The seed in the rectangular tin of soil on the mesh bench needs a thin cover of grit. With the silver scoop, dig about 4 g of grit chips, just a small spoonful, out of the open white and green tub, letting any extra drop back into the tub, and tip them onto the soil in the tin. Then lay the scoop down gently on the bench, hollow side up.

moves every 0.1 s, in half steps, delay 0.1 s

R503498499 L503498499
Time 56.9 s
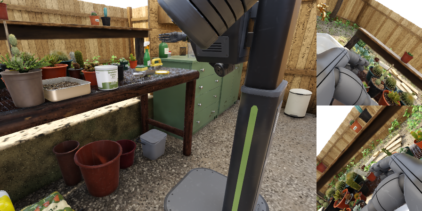C520 R511491549423504437437504578081t513490603i518589604m503590605r489590602l476588586e600537517 L441450385468527591595502532081t513510603i518411604m503411605r489410602l476412586e517488311

Lt506497501i500497499m500499500
Lt531478501i501492497m500492499r500497499
Lt548452489i503480488m500481496r499489496l498496498
Lt542431472i504474481m500470487r497477488l495492494
Lt509426461i504477481m500472483r496475483l492487489
Lt488448470i502486487m500486490l492488488
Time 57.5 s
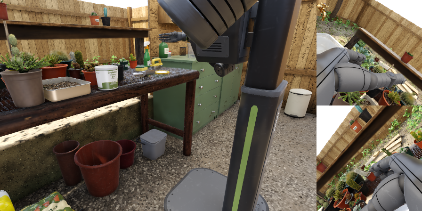C520 R511491549423504437437504578081t513490603i518589604m503590605r489590602l476588586e600537517 L441450385468527591595502533069t554479600i519398598m503396603r489402600l475411585e517488311

Li501496496m501492493r499493493l495494494
Lt490492497i499501501m500497497l498498498
Lt495505505i494521516m500518512r500508507l499501500
Lt493517510i492548522m500564514r502545517l502520511
Lt485529509i494565515m501584484r505577498l509554507
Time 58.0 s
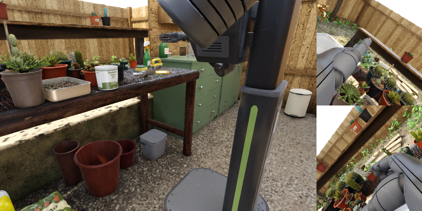C520 R511491549423504437437504578081t513490603i518589604m503590605r489590602l476588586e600537517 L441450385468527591595502533021t550416566i520389591m503378592r486383586l467400575e517488311

Lt475536500i498551505m502563463r506571464l513563481
Lt477530495m501526466r503538456l510543463
Lt485519494m501505486
Lt492510498i500506498m500502494
Lt496502497i500504499m500501495r500500497l500500496
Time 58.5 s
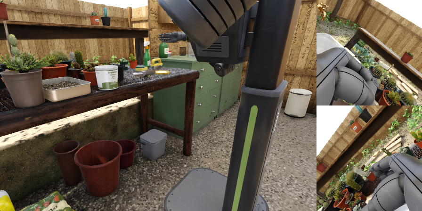C520 R511491549423504437437504578081t513490603i518589604m503590605r489590602l476588586e600537517 L441450385468527591595502533000t523459571i514455606m505463567r491466558l481468554e517488311

L501500503503502499500t498501498r500500499
L501498513509506495500
L499494534518514486500t499501499i500501500
L497488557534522475500
R500500500 L496482582548532461500
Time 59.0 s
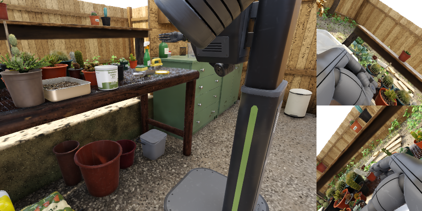C520 R511491549423504437437504578081t513490603i518589604m503590605r489590602l476588586e600537517 L441449387472523593596497529000t518463568i514459605m505464562r492466556l481468550e515488311

L496476604558540445500
L497474623568548426500
L495470638573552406500
L493470650576552384500
L487474660574552361500
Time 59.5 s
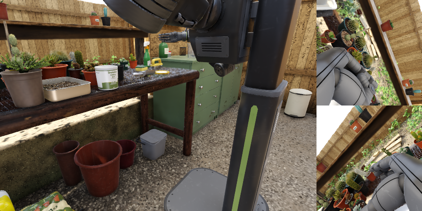C520 R511491549423504437437504578081t513490603i518589604m503590605r489590602l476588586e600537517 L440443411504482598585449487000t518463568i514460605m505464562r492466556l481468550e496482316

L482486673566550341500
L473506685557546322500
Re500500500 L469530699545540309500e378472635
L469560711531532301500e390472655
L476590720515520297500
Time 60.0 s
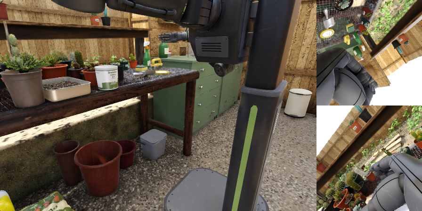C520 R510491549422504437437504578081t513490603i518589604m503590605r489590602l476588586e600537517 L433440450479438576478428434000t518463568i514460605m505464562r492466556l481468550e467475338

L489624721500510298500
L509652714489498304500
L531674699480484316500
L553686678472472330500
L573688649466462347500e506488676
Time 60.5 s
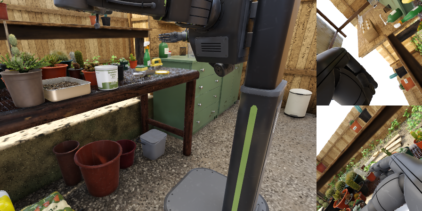C520 R511491549422504437437504578081t513490603i518589604m503590605r489590602l476588586e600537517 L428470498434513574429523433000t518463568i514460605m505464562r492466556l481468550e450470377

L584684619463454365500e521494665
L591670591464450385500e533494651
L590652565464448404500e541498632
L586630544466450422500e545500616
L577606528470452441500e546500597
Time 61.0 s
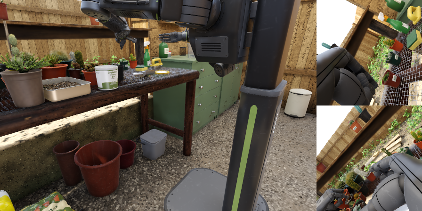C520 R511491549422504437437504578081t513490603i518589604m503590605r489590602l476588586e601537517 L446513525467584543499545411000t518463568i514460605m505464562r492466556l481468550e453469412

L564582517476460456500e540504578
L548560508482468469500e533504558
L533538502488478480500e523504539
L518520498493488491500e515500523
hold
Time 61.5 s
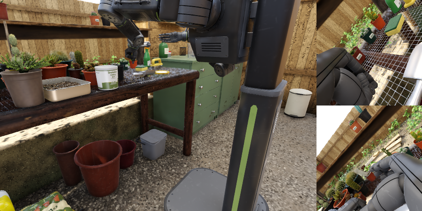C520 R511491549423504437437504578081t513490603i518589604m503590605r489590602l476588586e601537517 L460532529490597521538523410000t518463568i514460605m505464562r492466556l481468550e461470428

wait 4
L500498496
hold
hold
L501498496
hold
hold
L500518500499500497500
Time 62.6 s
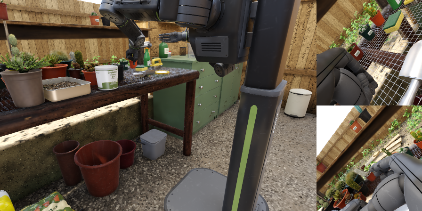C520 R511491549423504437437504578081t513490603i518589604m503590605r489590602l476588586e601537517 L461533529491598519540521411000t518463568i514460605m505464562r492466556l481468550e462469429

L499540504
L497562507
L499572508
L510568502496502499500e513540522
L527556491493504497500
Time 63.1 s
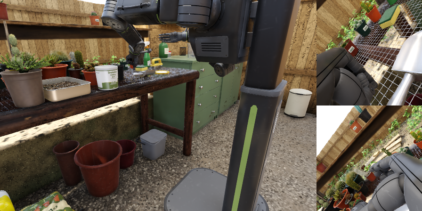C520 R511491549423504437437504578081t513490603i518589604m503590605r489590602l476588586e601537517 L461542530492598518540520411000t518463568i514460605m505464562r492466556l481468550e463476431

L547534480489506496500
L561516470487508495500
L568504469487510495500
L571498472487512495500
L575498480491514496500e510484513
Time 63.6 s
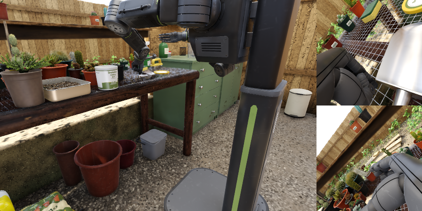C520 R511491549423504437437504578081t513490603i518589604m503590605r489590602l476588586e601537517 L471550526496599511536512408000t518463568i514460605m505464562r492466556l481468550e464478433

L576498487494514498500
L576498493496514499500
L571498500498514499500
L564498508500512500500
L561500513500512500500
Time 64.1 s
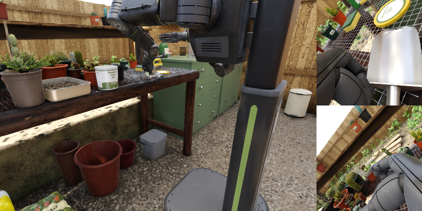C520 R511491549423504437437504578081t513490603i518589604m503590605r489590602l476588586e600537517 L488550524498600506527507404000t518463568i514460605m505464562r492466556l481468550e466476436

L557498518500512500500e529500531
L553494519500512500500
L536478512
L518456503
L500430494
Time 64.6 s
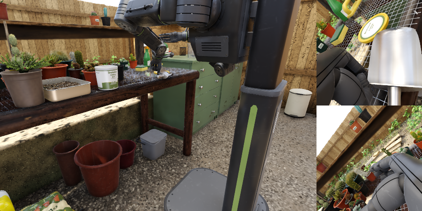C520 R511491549423504437437504578081t513490603i518589604m503590605r489590602l476588586e601537517 L499550528499600506518506402000t518463568i514460605m505464562r492466556l481468550e472476442

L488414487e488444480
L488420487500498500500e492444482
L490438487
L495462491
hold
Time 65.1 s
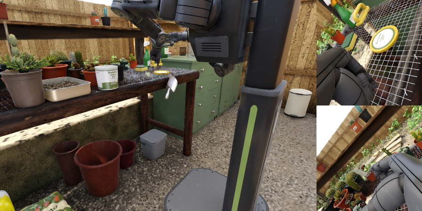C520 R511491549423504437437504578081t513490603i518589604m503590605r489590602l476588586e600537517 L499533527499600507519507402000t518463568i514460605m505464562r492466556l481468550e470465438

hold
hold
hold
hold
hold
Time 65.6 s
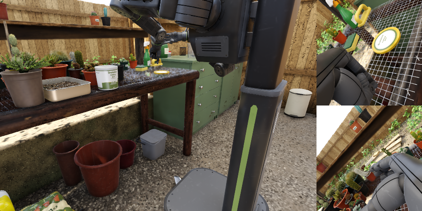C520 R511491549423504437437504578081t513490603i518589604m503590605r489590602l476588586e600537517 L498531527499600506519506402000t518463568i514460605m505464562r492466556l481468550e470464437

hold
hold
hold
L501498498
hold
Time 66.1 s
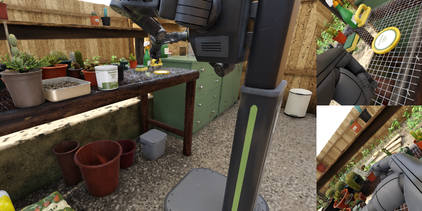C520 R511491549423504437437504578081t513490603i518589604m503590605r489590602l476588586e600537517 L498531527499600506519506402000t518463568i514460605m505464562r492466556l481468550e470464437

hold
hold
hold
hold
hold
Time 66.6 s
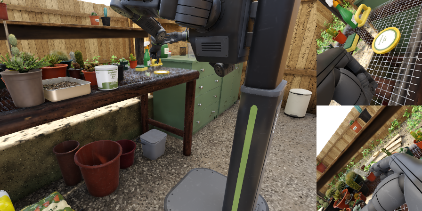C520 R511491549423504437437504578081t513490603i518589604m503590605r489590602l476588586e600537517 L498531527499600506519506402000t518463568i514460605m505464562r492466556l481468550e470464438

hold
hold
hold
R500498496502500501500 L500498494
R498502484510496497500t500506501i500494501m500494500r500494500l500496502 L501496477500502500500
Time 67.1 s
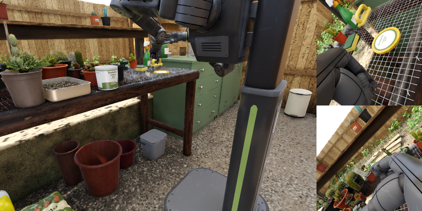C520 R511491549423504437437504578081t513490603i518589604m503590605r489590602l476588586e600537517 L498531527499600506519506402000t518463568i514460605m505464562r492466556l481468550e470464438

R494504472517492494500t500511501i500489501m500488500r500488500l500491504 L500494455502504501500
R489508461524490492500t500511501i500487501m500488500r500488500 L501490425501510503500
R488510454529488492500t500512500i500489500m500488500r500489500l500495503 L500486401500512504500
R488516448534486490500t500505500i500498500m500499500r500495500l501495502 L500484386499514504500e455472422
R490518444537482489500t501521499i500491500m500495500r500495500l501493502 L495486380499516504500e458470415
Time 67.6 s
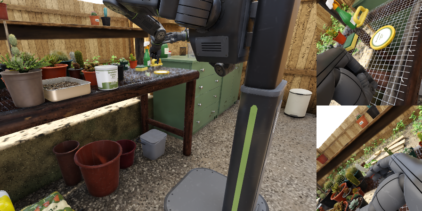C520 R509493543426515434433496574060t513502605i518575606m503576605r490576602l476579590e601537517 L499530516498600507514508401000t518463568i514460605m505464562r492466556l481468550e464461429

R491522441539480487500t500503500i500497500 L490492378499516504500
R491524441539480487500t500512499i500493500m500494500 L482498377499518504500
R494528440539480487500t500494500i500501500m500498500 L472504379499518504500
R496532440539478487500 L464508383498518506500e468498384
R500534440539476489500t500493500 L457514386498516506500e477500379
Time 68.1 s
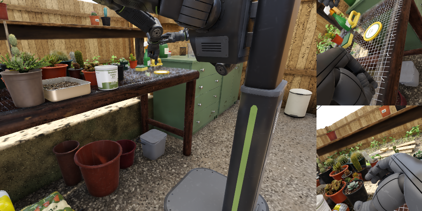C520 R508499531438542433422482560041t513515604i518568606m503570605r490571602l477572592e603535519 L496528489495600508501508400000t518463568i514460605m505464562r492466556l481468550e454458407

R504536441539474489500e519484512 L451520389498516506500e485502374
R507538443536474490500e529476518 L445524393499516504500e491518365
R509538443536474490500 L442526396499518504500e499540356
R511542444536474490500 L439528397499516504500e510558349
R513542445536472490500 L439530399498516506500e523566352
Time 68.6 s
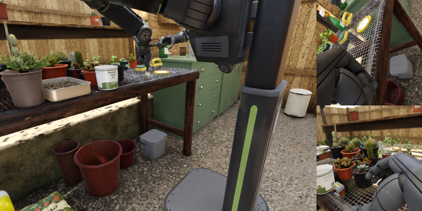C520 R509507519453563438412474540049t513508604i518570606m503570605r490571602l477572592e608532521 L486532467493599509490508401000t518463568i514460605m505464562r492466556l481468550e451461377

R516544448534470490500e515486510 L440528401498516506500e538566360
R522546450533468492500e525472518 L445526410499516504500e547562375
R525546452531468493500e526472517 L456520427499512504500e544548404
R527548453531468493500 L467516446499508504500
R528548455531468493500 L482508469499504502500
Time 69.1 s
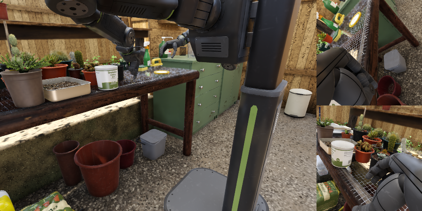C520 R513519507472583451404473509049t513508604i518570606m503570605r490571602l477572592e612528524 L472539444490599509476507403000t518463568i514460605m505464562r492466556l481468550e460475347

R529550458531466493500
R533548459528464494500e517476511 L499500497
R535550460526464493500e520470514
R538550463526462495500
R539550466526462495500
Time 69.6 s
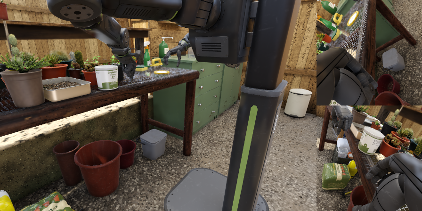C520 R521531498488593466405479477049t513508604i518570606m503570605r490571602l477572592e616524526 L470540440490599509474506404000t518463568i514460605m505464562r492466556l481468550e463477343

R541548467523460496500
R540548469523460496500e510488506
R541550473520460497500e511478511
R540550475520460497500e509482510
R541550477518458498500
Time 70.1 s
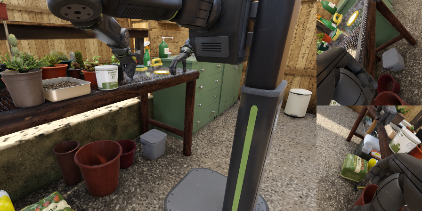C520 R530543491498598482416489447049t513508604i518570606m503570605r490571602l477572592e619520527 L470540440490599509474506404000t518463568i514460605m505464562r492466556l481468550e462477343

R540550481518458498500
R538552485517458500500
R536554486515458500500e502496501
R534556490515456500500e500492506
R533556493513456501500e496494505
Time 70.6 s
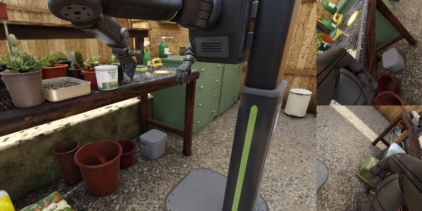C520 R538555488502600496438498422049t513508604i518570606m503570605r490571602l477572592e621519527 L470540440490599509474506404000t518463568i514460605m505464562r492466556l481468550e462477343

R531558497513456501500
R528558500512456503500e493502502
R525560503512456503500e489500506
R523562507510456502500e487502506
R522564511510456502500e484506502
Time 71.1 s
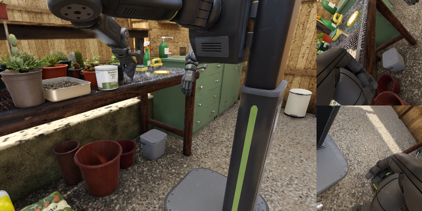C520 R545569488500600507468506405049t513508604i518570606m503570605r490571602l477572592e620519528 L470540440490599509474506404000t518463568i514460605m505464562r492466556l481468550e462477343

R520564514510456502500e481504505
R519564518510456502500e479506505
R517564522510456502500e476504508
R518564524510456502500e473502509
R517562528511456500500e470500510
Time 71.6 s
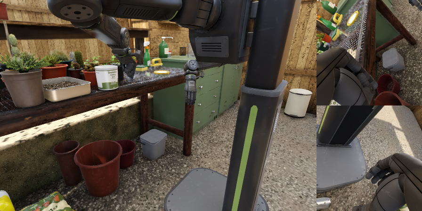C520 R549583491495599513502513401049t513508604i518570606m503570605r490571602l477572592e616520529 L470540440490599509474506404000t518463568i514460605m505464562r492466556l481468550e462477343

R517560533511456500500e470500510
R516558536511456500500e471502508
R517554539511458500500e471500508
R515546538510460497500e471498508
R513536533508468497500e476498508
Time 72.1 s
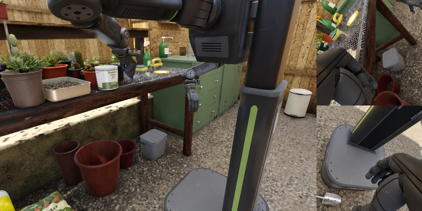C520 R552596498490598518533520408049t513508604i518570606m503570605r490571602l477572592e610520531 L470540440490599509474506404000t518463568i514460605m505464562r492466556l481468550e462477343

R511526526505476498500
R507514516504486500500
hold
R502500501
hold
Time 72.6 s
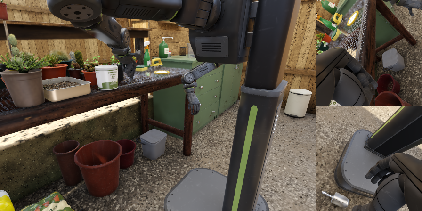C520 R554603505487597520551524418049t513508604i518570606m503570605r490571602l477572592e607520531 L470540440490599509474506404000t518463568i514460605m505464562r492466556l481468550e463477343

hold
hold
hold
hold
R503500499 L502500501
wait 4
R501502498 L503502499
R501508498e498510499 L503508499e499508502
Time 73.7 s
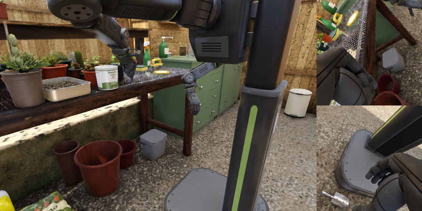C520 R554603505487597521551524418049t513508604i518570606m503570605r490571602l477572592e607520531 L470540440490599509474506404000t518463568i514460605m505464562r492466556l481468550e462477343

R501516498e498520499 L503516499e499518502
R500524500e500528500 L501524498e500526500
R500532500e500534500 L501530498e500534500
R502538501e500540500 L501538498e499540502
R503546499e498546499 L503546499e499546502
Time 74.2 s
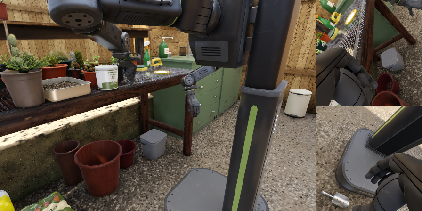C520 R554607505487597521551524418049t513508604i518570606m503570605r490571602l477572592e607524531 L470544440490599509474506404000t518463568i514460605m505464562r492466556l481468550e462481343

R503552499e496550499 L502554501e499548504
R501558498e494552498 L502556501e496550505
R500554500e496552499 L501554498e499548504
R500552500e498552499 L501552498e499550502
R502548501e500550500 L501548498e499550502
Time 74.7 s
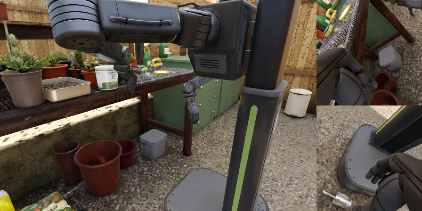C520 R554619504487597521551524418049t513508604i518570606m503570605r490571602l477572592e606535531 L470556440490599509474506404000t518463568i514460605m505464562r492466556l481468550e462492344

R502548501e500550500 L502548501e499550502
R502548501e500550500 L502546501e499550502
R501548498e498550499 L503548499e499550502
R501546498e498548499 L503546499e500548500
R501544498e498546499 L501544498e499546502
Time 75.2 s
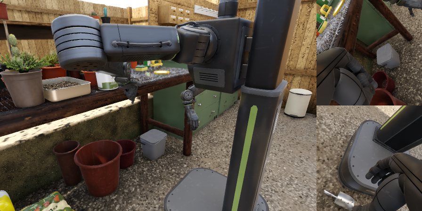C520 R554631505487597521551524418049t513508604i518570606m503570605r490571602l477572592e606546531 L470568440490599509474506404000t518463568i514460605m505464562r492466556l481468550e462503344

R502544501e500546500 L501544498e499544502
R502548501e498548499 L500548500e499546502
R502546501e499548502 L502544501e499546502
R500548500e497550501 L502548501e499550502
R500550500e498552499 L503550499e499552502
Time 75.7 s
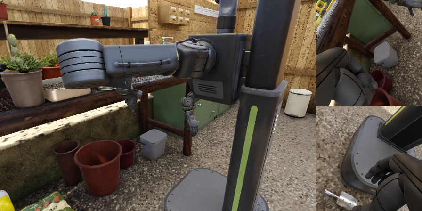C520 R554641505487597521551524418049t513508604i518570606m503570605r490571602l477572592e606557531 L470578440490599509474506404000t518463568i514460605m505464562r492466556l481468550e462514344

R501550498e498552499 L503552499e499550502
R501548498e498550499 L501548498e500550500
R501548498e498548499 L501546498e499548502
R502544501e500546500 L501542498e500546500
R502544501e500546500 L500544500e499546502
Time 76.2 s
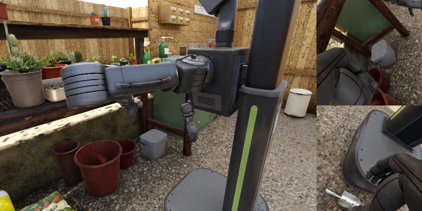C520 R554652504487597521551524418049t513508604i518570606m503570605r490571602l477572592e606568531 L470589440490599509474506404000t518463568i514460605m505464562r492466556l481468550e462525344

R500544500e500548500 L502544501e499546502
R500548500e498550499 L502550501e499548504
R501550498e498550499 L503548499e499550502
R503548499e498548499 L501548498e500548500
R500546500e498546499 L501544498e500546500
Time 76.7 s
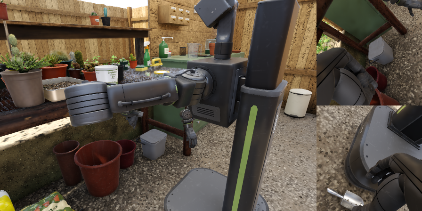C520 R554663505487597521551524418049t513508604i518570606m503570605r490571602l477572592e606579531 L470600440490599509474506404000t518463568i514460605m505464562r492466556l481468550e462536344

R500542500e499544502 L500542500e499544502
R500544500e499548502 L502544501e499546502
R503550499e500552500 L502550501e499552502
R502550501e500552500 L503550499e500552500
R500552500e498552499 L501550498e500552500
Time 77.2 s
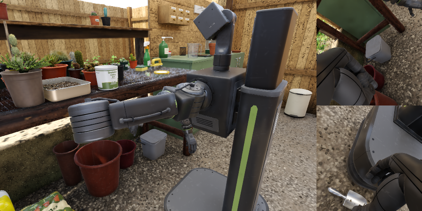C520 R554674504487597521551524418049t513508604i518570606m503570605r490571602l477572592e606589531 L470611440490599509474506404000t518463568i514460605m505464562r492466556l481468550e462546344

R500548500e498550499 L501548498e500550500
R501548498e498550499 L501548498e499548502
R500548500e500550500 L500548500e499548502
R500550500e498552499 L502550501e499550502
R500548500e500550500 L502548501e499550502
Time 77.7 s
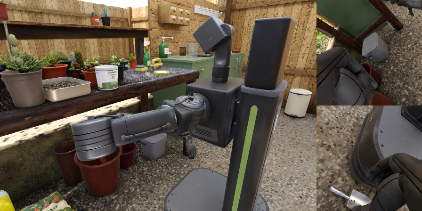C520 R554685504487597521551524418049t513508604i518570606m503570605r490571602l477572592e606601531 L470622440490599509474506404000t518463568i514460605m505464562r492466556l481468550e462558344

R503546499e500548500 L503546499e500550500
R502546501e500548500 L501546498e500548500
R500546500e500548500 L501546498e500548500
R500544500e499548502 L500544500e499548502
R500538500e501546503 L500538500e501548498
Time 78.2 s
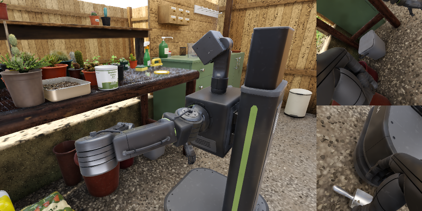C520 R554696505487597521551524418049t513508604i518570606m503570605r490571602l477572592e606612531 L470633440490599509474506404000t518463568i514460605m505464562r492466556l481468550e462569344

R502530501e501538503 L502530501e501540498
R500522500e500528500 L503522499e500528500
R501514498e498516499 L503514499e499516502
R501508498
L500502500
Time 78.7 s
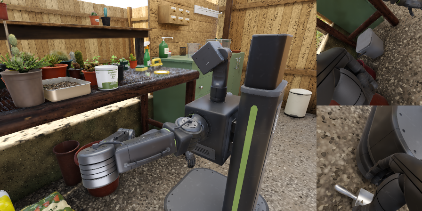C520 R554702505487597521551524418049t513508604i518570606m503570605r490571602l477572592e607619531 L470640440490599509475506404000t518463568i514460605m505464562r492466556l481468550e462577343

hold
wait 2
R500506500 L500504500
R500516500e498518499 L500516500e499516502
R500534500e498534499 L501534498e499534502
R500550500e498548499 L501550498e499546502
